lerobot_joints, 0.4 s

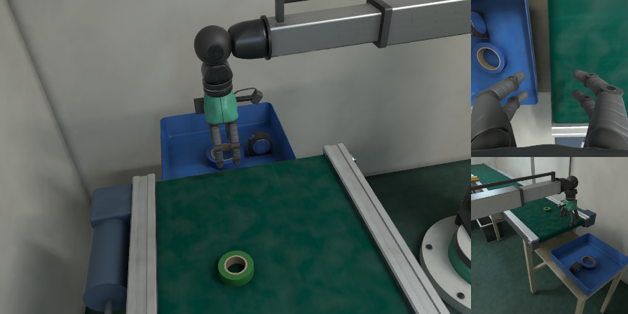R joints 44 219 199 0 -90 -88, 695 -624 789, 0 0 -100, 71 70 0, 76, tips 19 -46 146, 18 46 147, -18 46 146, -18 -46 147. Torso joints 705. Camera 1265 -134 1353, -61 -49 -62, -58 81 -7
{"j1.pos": 44.0, "j2.pos": 218.7, "j3.pos": 198.9, "j4.pos": -0.2, "j5.pos": -90.1, "j6.pos": -88.4, "grip.pos": 60, "thumb_x.pos": 18.8, "thumb_y.pos": -45.9, "thumb_z.pos": 146.4, "index_x.pos": 18.4, "index_y.pos": 46.0, "index_z.pos": 146.8, "middle_x.pos": -18.4, "middle_y.pos": 46.4, "middle_z.pos": 146.5, "ring_x.pos": -18.4, "ring_y.pos": -46.0, "ring_z.pos": 146.6, "t1.pos": 705.3}

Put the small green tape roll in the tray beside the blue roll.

{"j1.pos": 38.2, "j2.pos": 226.2, "j3.pos": 206.9, "j4.pos": 0.0, "j5.pos": -90.1, "j6.pos": -82.6, "grip.pos": 61, "thumb_x.pos": 18.8, "thumb_y.pos": -46.1, "thumb_z.pos": 146.4, "index_x.pos": 18.4, "index_y.pos": 46.6, "index_z.pos": 146.8, "middle_x.pos": -18.4, "middle_y.pos": 46.7, "middle_z.pos": 146.5, "ring_x.pos": -18.4, "ring_y.pos": -46.7, "ring_z.pos": 146.5, "t1.pos": 705.3}
